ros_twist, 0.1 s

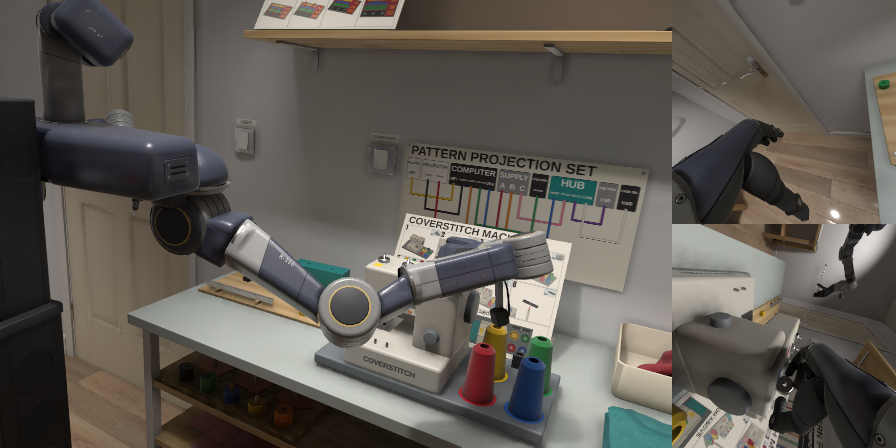R 418 -605 235, 88 5 -47, -6 100 0, 19, tips 17 22 106, 17 70 108, 7 43 74, -10 40 66, -22 39 60. L 488 270 251, 0 0 -100, -86 -50 0, 96, tips 15 12 123, 21 -106 124, 4 -106 125, -13 -107 122, -28 -104 102. Base. Camera -583 -720 579, 90 35 -25, 37 -93 6

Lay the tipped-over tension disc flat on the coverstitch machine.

right_twist: {linear: {x: 0.000, y: 0.000, z: 0.000}, angular: {x: 0.00, y: 0.00, z: 0.00}}
right_gripper: {position: 0.007}
right_thumb: {thumb_x: 0.000, thumb_y: 0.000, thumb_z: 0.000}
right_index: {index_x: 0.001, index_y: -0.022, index_z: 0.002}
right_middle: {middle_x: 0.000, middle_y: 0.000, middle_z: 0.000}
right_ring: {ring_x: 0.000, ring_y: 0.000, ring_z: 0.000}
right_little: {little_x: 0.000, little_y: 0.000, little_z: 0.000}
left_twist: {linear: {x: 0.000, y: 0.000, z: 0.000}, angular: {x: 0.00, y: 0.00, z: 0.00}}
left_gripper: {position: 0.096}
left_thumb: {thumb_x: 0.000, thumb_y: 0.000, thumb_z: 0.000}
left_index: {index_x: 0.000, index_y: 0.000, index_z: 0.000}
left_middle: {middle_x: 0.000, middle_y: 0.000, middle_z: 0.000}
left_ring: {ring_x: 0.000, ring_y: 0.000, ring_z: 0.000}
left_little: {little_x: 0.000, little_y: 0.000, little_z: 0.000}
cmd_vel: {linear: {x: 0.000, y: 0.000}, angular: {z: 0.00}}
